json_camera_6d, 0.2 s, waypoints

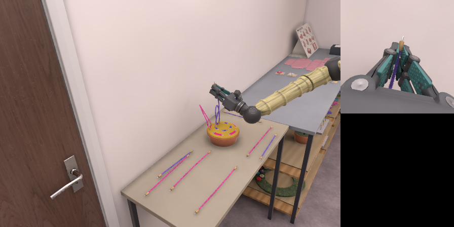R 231 -124 1355, -71 -57 41, 66 -34 67, 6. Base. Camera 847, -8 -88 -48
{"arm": {"position": [0.231, -0.124, 1.355], "rotation": [0.240, -0.750, -0.617, 0.658, -0.342, 0.671], "gripper": 0.006}, "base": [0.000, 0.000, 0.000]}

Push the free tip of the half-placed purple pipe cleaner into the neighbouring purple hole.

{"arm": {"position": [0.239, -0.113, 1.359], "rotation": [0.024, -0.665, -0.747, 0.644, -0.561, 0.520], "gripper": 0.000}, "base": [0.000, 0.000, 0.000]}
